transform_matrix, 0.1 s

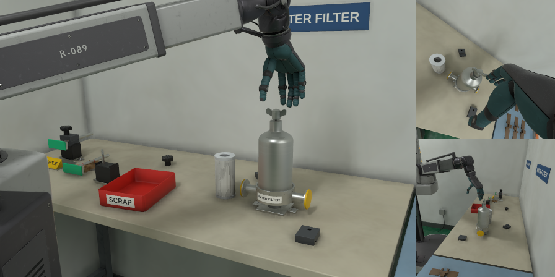R 467 -524 1114, -23 14 -96, 82 -51 -27, 93, tips 15 -8 122, 21 101 120, 4 102 123, -12 102 120, -29 97 101. Camera -539 -494 1286, 96 13 -26, 12 -99 -3
matrix: 0.525 0.818 -0.235 0.467 0.851 -0.506 0.139 -0.524 -0.005 -0.273 -0.962 1.114; gripper: 0.093; thumb: 0.015 -0.008 0.122; index: 0.021 0.101 0.120; middle: 0.004 0.102 0.123; ring: -0.012 0.102 0.120; little: -0.029 0.097 0.101

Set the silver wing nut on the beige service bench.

matrix: 0.525 0.840 -0.132 0.499 0.851 -0.520 0.078 -0.525 -0.004 -0.153 -0.988 1.109; gripper: 0.077; thumb: 0.015 0.002 0.122; index: 0.021 0.092 0.122; middle: 0.004 0.092 0.123; ring: -0.013 0.092 0.120; little: -0.028 0.090 0.104
